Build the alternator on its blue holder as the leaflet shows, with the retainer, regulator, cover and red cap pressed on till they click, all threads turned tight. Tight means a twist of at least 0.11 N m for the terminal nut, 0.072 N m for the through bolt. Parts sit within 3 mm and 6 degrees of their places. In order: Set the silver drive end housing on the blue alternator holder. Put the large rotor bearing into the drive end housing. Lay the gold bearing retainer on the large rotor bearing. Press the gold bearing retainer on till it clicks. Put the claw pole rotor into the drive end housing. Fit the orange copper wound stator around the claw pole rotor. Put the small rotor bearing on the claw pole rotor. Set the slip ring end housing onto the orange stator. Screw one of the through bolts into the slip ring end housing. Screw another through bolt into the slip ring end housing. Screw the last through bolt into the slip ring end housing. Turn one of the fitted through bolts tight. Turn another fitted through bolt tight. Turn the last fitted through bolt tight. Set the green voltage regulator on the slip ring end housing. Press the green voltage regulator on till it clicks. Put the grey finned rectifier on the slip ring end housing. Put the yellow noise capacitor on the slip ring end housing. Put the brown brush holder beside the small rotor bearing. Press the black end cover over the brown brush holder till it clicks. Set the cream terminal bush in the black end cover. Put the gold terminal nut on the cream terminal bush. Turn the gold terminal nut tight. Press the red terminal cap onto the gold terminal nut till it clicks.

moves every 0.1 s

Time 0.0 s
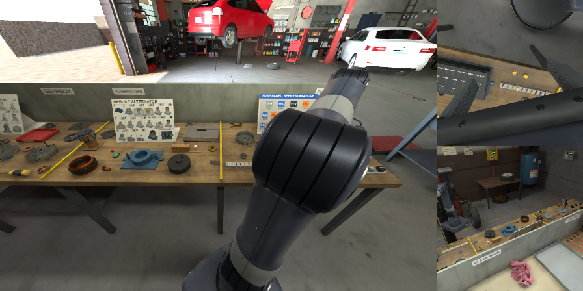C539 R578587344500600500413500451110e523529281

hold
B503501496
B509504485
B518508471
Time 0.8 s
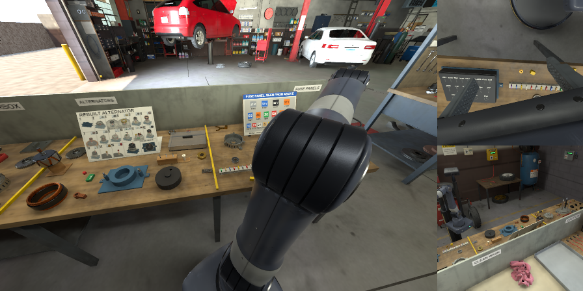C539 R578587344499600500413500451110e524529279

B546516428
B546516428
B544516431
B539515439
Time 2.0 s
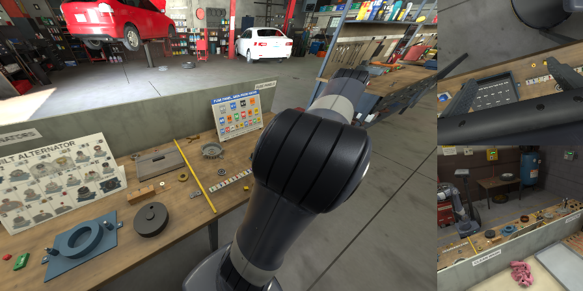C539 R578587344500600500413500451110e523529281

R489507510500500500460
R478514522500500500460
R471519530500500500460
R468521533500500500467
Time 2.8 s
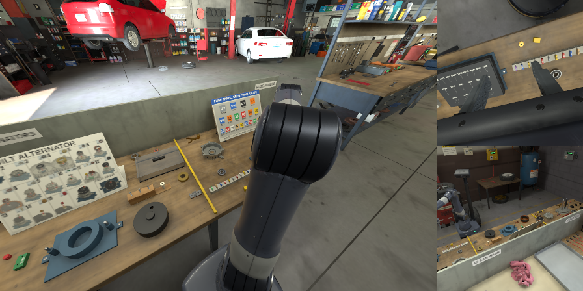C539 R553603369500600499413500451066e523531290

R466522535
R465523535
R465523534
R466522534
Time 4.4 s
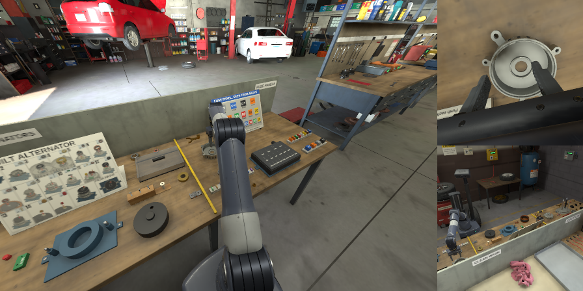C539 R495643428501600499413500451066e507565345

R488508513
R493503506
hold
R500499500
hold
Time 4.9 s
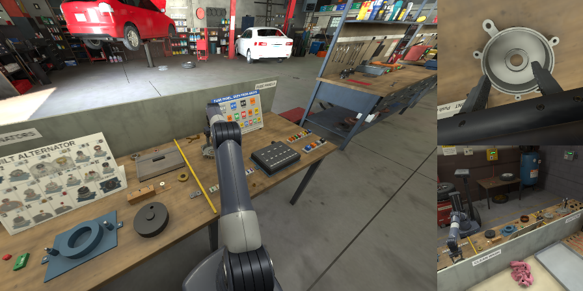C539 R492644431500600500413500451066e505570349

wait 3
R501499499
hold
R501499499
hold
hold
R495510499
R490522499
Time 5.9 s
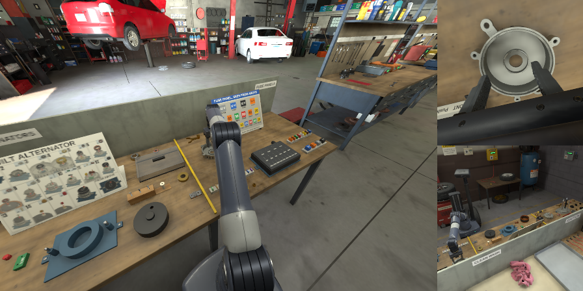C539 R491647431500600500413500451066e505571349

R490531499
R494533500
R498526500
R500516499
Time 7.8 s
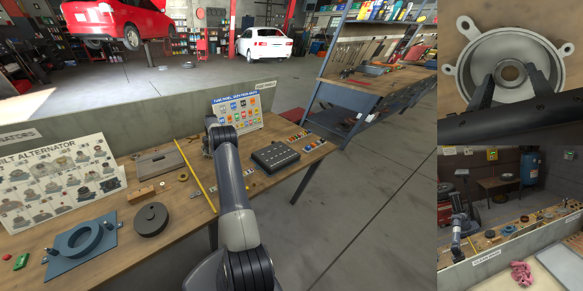C539 R489661431500600500413500451053e503576352

R499466497500501500500
R491459488501502500500
R481463477501503500500
R473476467500504500500
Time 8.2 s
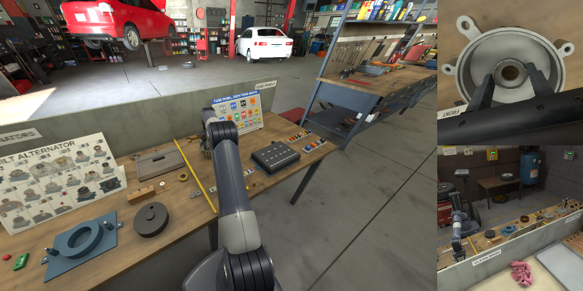C539 R485647426500600500411500454053e501567345

R469487462500504500500
R467493460500504500500
R467493459500505500500
R467493459499506501500
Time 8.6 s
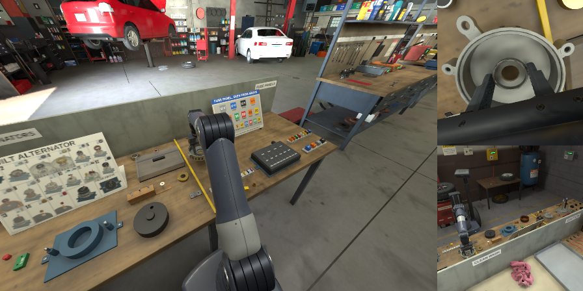C539 R470644409501600500408501460053e496555334

R467493460499506501500
R467493460500506500500
R467493459500506500500
R467493459500506500500
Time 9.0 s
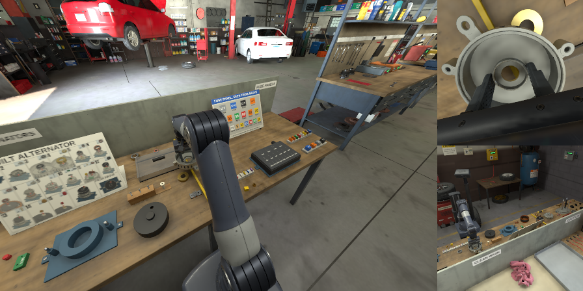C539 R455642391501600500405500469053e491548323

R468494460500506500500
R467494460500506501500
R467493459500506501500
R467493459500506500500
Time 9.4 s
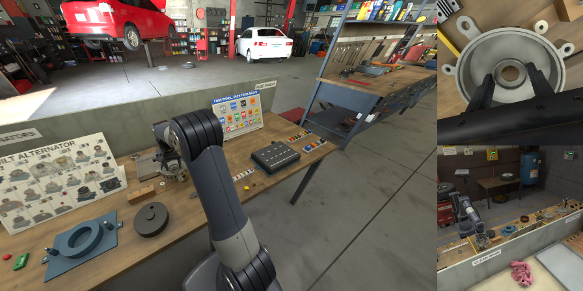C539 R440640374500600500402500479053e486544313

R468495460499507500500
R467496459499507501500
R468497460500506501500
R468497460500506500500
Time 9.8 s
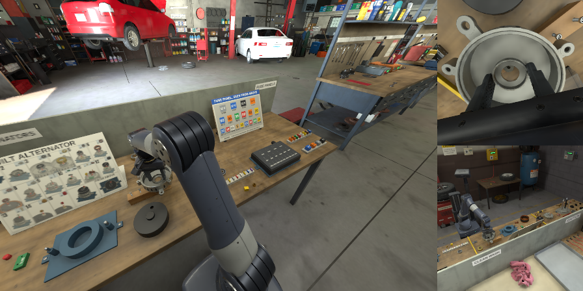C539 R426639357500600500401500489053e481542306

R467497460500506500500
R467497460500506501500
R468497460500506501500
R468497459500505501500
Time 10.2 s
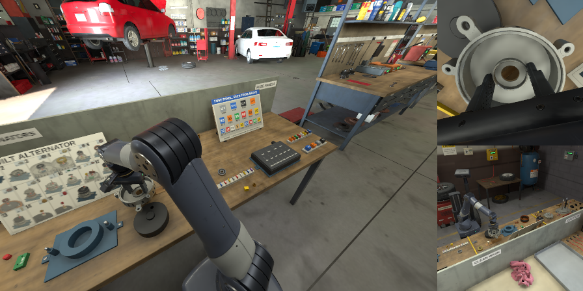C539 R411639339500600500400500498053e475543299

R468498459500505500500
R467498460499505500500
R468497460499505501500
R468497460500504501500
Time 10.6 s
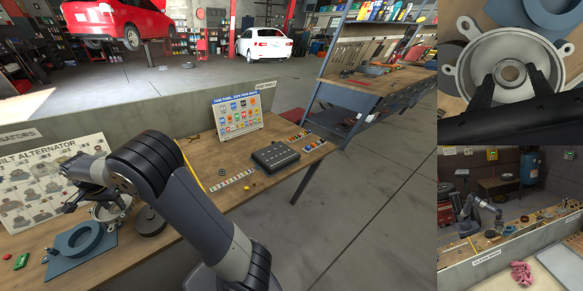C539 R396639322501600500400501506053e468546293

R469497461500503500500
R473498466500503500500
R480497474
R488497484500501501500
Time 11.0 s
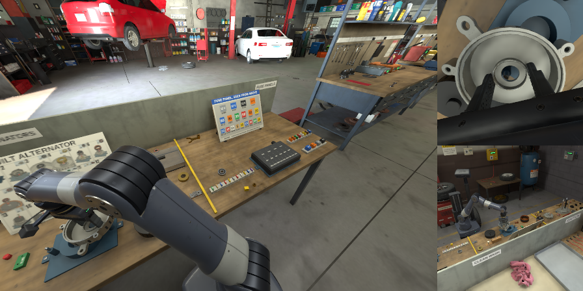C539 R384638307501600500401501511053e461550288

R495498493
hold
R501497499
hold
hold
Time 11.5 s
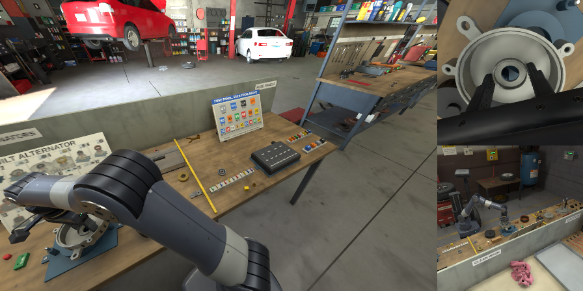C539 R382638305500600500401500511053e460550287

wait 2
R501498501
R501498502
hold
R502497500
hold
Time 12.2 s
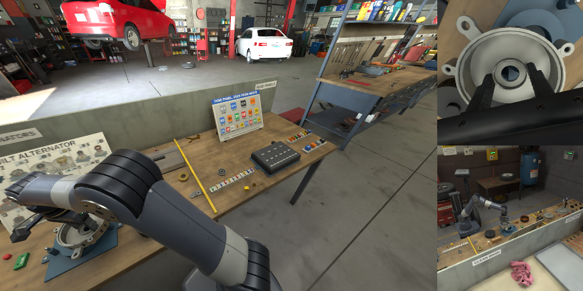C539 R382638306500600500401500511053e460550287

hold
R495500498500514500500
R489502497500528500500
R488503497500534500500
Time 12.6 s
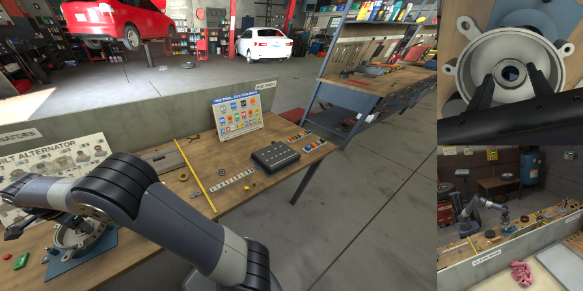C539 R379640305501600500407501538053e457552287

R491501497500534501500
R492501497500535501500
R491501497500535501500
R491501498500535501500
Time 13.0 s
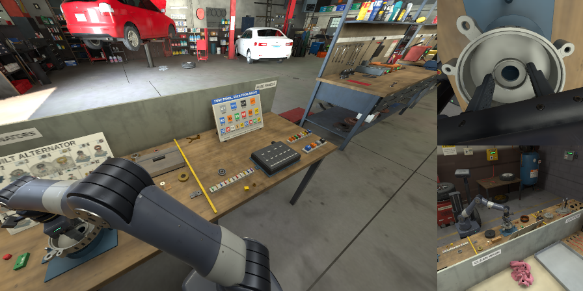C539 R375641304500600500439500580053e454555287

R492502497500534500500
R492503497500532500500
R491503497500527501500
R494501498500518501500
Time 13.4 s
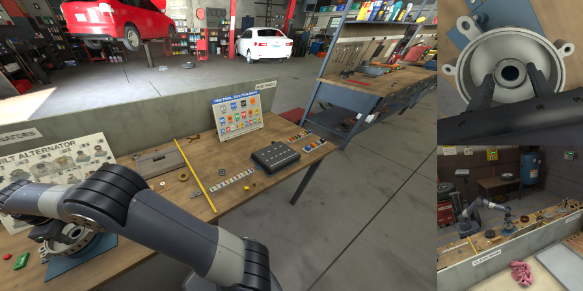C539 R371643303500600500480500598053e451559287

R498499499500509500500
R500498500500504500500
hold
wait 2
R501499500
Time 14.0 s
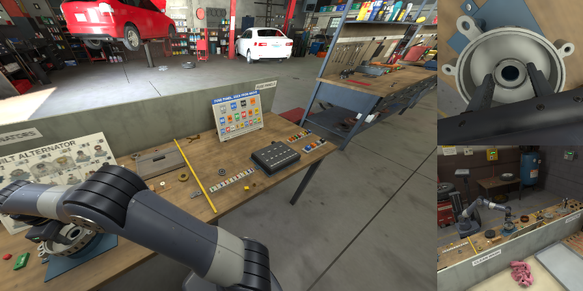C539 R370644303500600500485500599053e450560287

R501501500
R501502500
R501502500
R501503500
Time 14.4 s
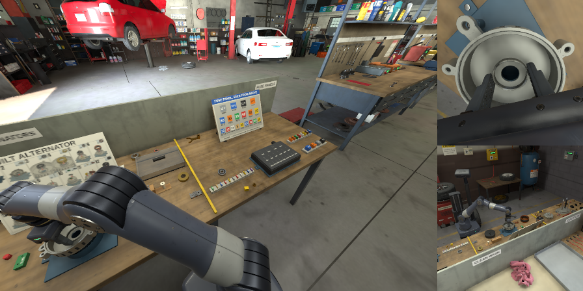C539 R370645303500600500485500599053e449560287

R502503499
R501504499
R501504499
R501503499
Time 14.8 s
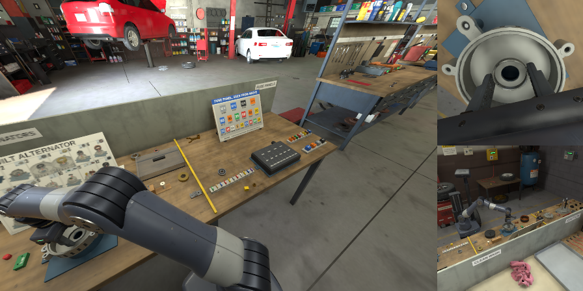C539 R370648303500600500486500599053e449561287

R501503499
R501503499
R501503499
R501501499
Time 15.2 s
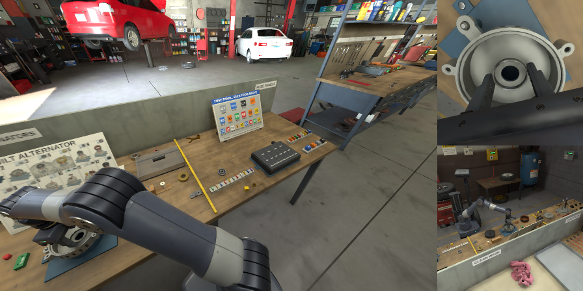C539 R370650303500600500485500599053e448562287

R501497500
hold
hold
hold
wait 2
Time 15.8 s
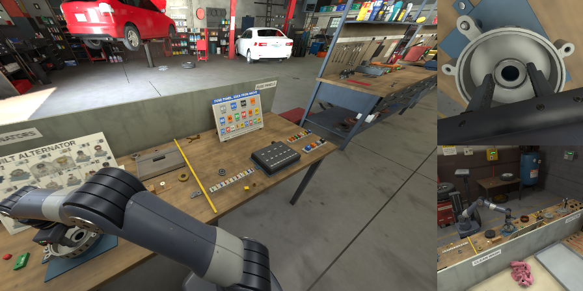C539 R370650303500600500485500599053e448562288

R501499499500500500510
R501499499500500500509
hold
hold
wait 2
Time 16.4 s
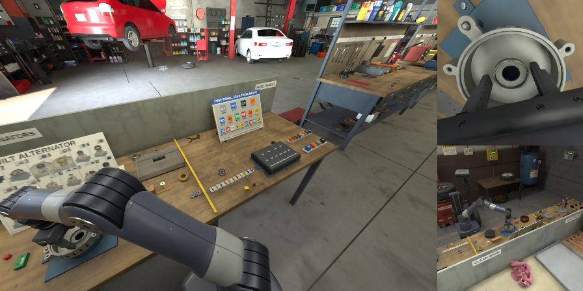C539 R370650303500600500485500599062e448562287

R503483501
R506468503
R519468512500498500500
R534479521500495500500
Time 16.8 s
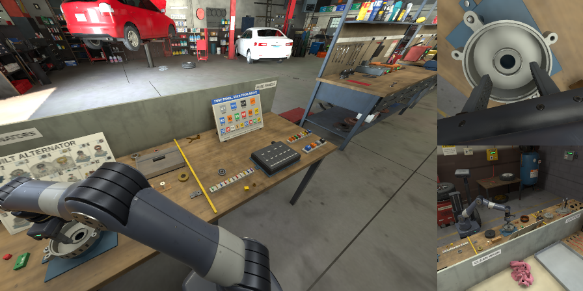C539 R373640305500600500484500599062e453557288

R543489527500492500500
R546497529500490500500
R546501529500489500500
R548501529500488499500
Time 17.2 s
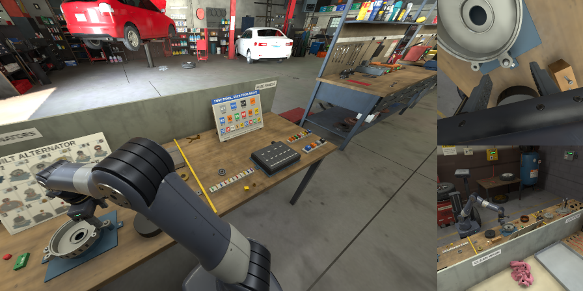C539 R392638317499600500470500596062e466546291

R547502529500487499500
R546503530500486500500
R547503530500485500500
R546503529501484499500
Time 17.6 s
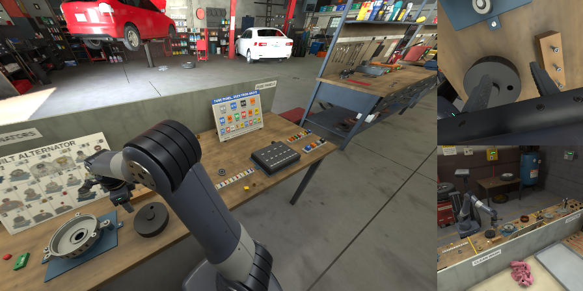C539 R413640330500600499451501587062e478540295

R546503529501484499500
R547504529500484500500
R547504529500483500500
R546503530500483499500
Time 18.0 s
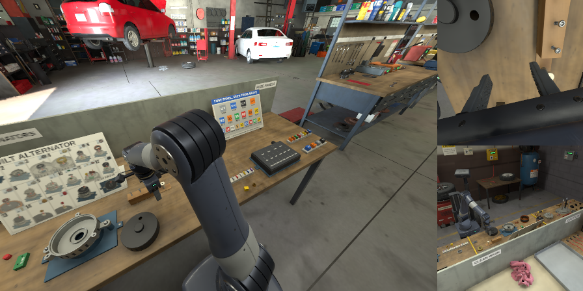C539 R433642342499600499431500572062e488537297

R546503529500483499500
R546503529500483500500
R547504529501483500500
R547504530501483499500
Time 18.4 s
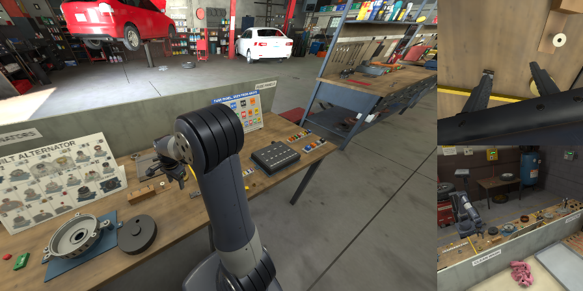C539 R453643355499600499415500552062e495536301

R546504530500484499500
R545504529500485499500
R546504529501485500500
R546503529501485500500
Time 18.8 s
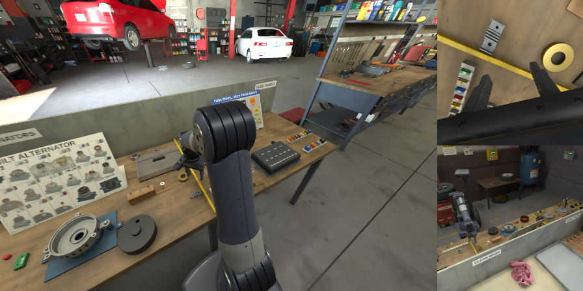C539 R473645368500600499405500531062e502536306

R546503529500486499500
R546504529500487499500
R546505529500489499500
R544506528500490499500
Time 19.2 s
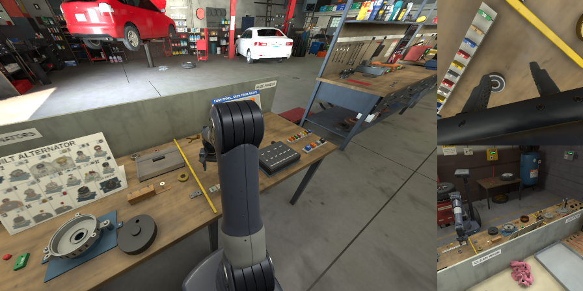C539 R493647380500600499401500511062e508539314

R533511521501492500500
R521516514501495500500
R511513507500497499500
R505508503
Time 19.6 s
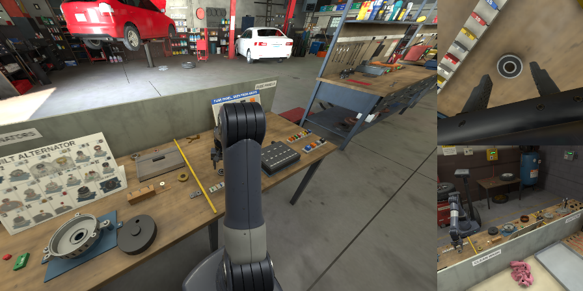C539 R503653387500600499400500503062e511543321

R502502501
hold
hold
hold
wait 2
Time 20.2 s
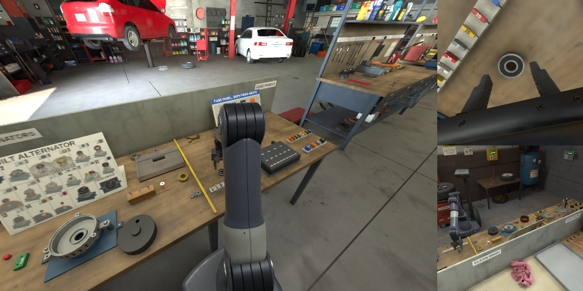C539 R504653387501600499400501502062e511543321

R499500499
R499500498
hold
hold
hold
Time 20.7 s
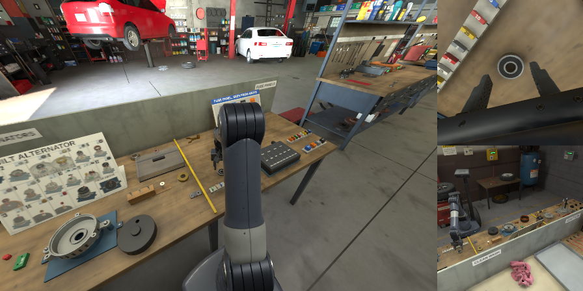C539 R504654387501600499400501502062e511543321

R500508500501499501500
R500516500
R500517499
R500512499
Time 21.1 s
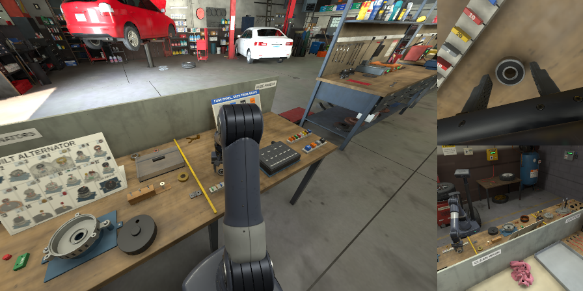C539 R503660387500600500400500501062e511544324

R500506499
hold
hold
R500500500500500500460
R500500500500500500460
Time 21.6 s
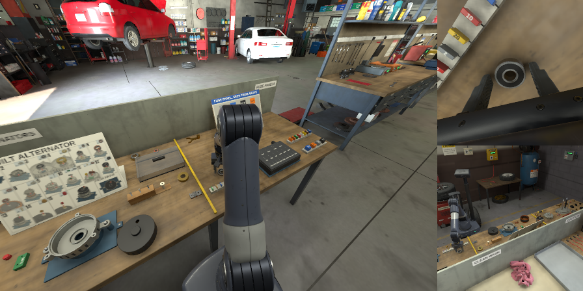C539 R503661387500600500400500502056e511545325

R501499500500500500460
R501499499500500500460
R500499499501500500490
R500499499501500500490
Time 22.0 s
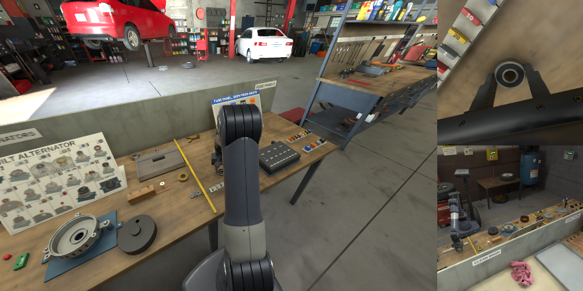C539 R503661387500600500400500502046e511545325

R500499500500500500490
hold
hold
hold
hold
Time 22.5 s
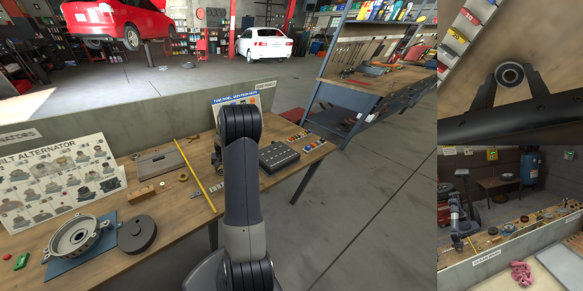C539 R503661387500600500400500502046e511545325

R500482499
R497466497
R484464489
R470472480
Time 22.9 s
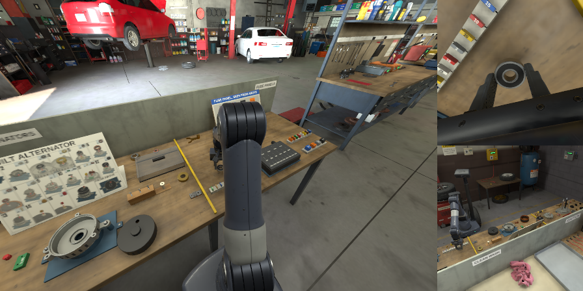C539 R500650385500600501400500502046e510541318

R459483473
R455491470
R454495470
R455495470
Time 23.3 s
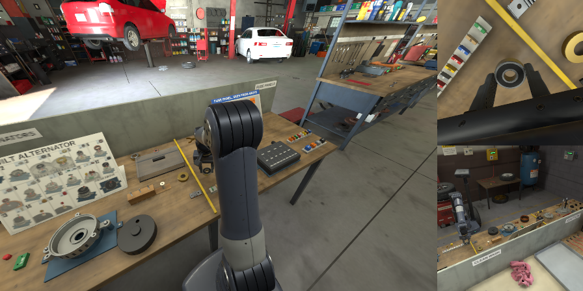C539 R481645373501600501400501502046e504537308

R454495470
R453495469
R454496470
R454495470
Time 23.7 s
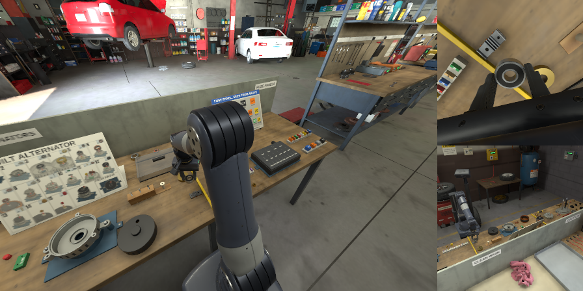C539 R461643360501600500400501502046e498535302

R453495470
R453495470
R454495470
R454495470
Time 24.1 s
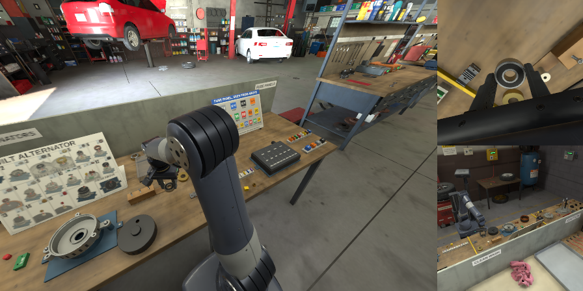C539 R441641347501600500400501501046e491536298

R454495470
R453495470
R454495470
R454496470
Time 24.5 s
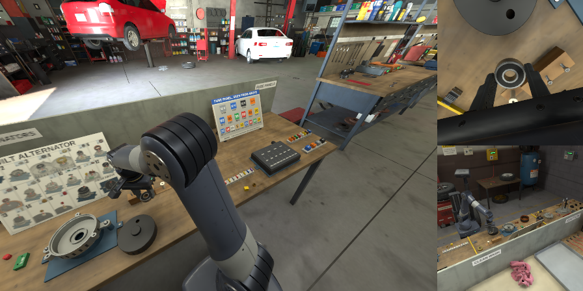C539 R420639334501600500400501502046e482538295

R454495471
R454495470
R455495470
R455496470
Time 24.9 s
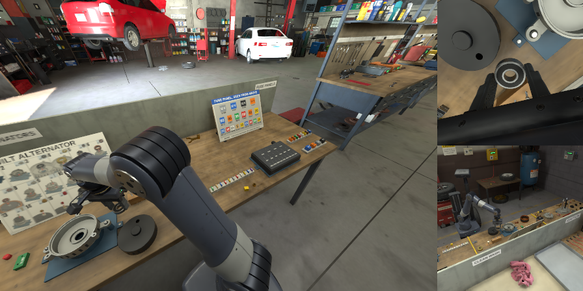C539 R400637322501600500400501501046e471544292

R454497470
R455498470
R455500470
R458504473
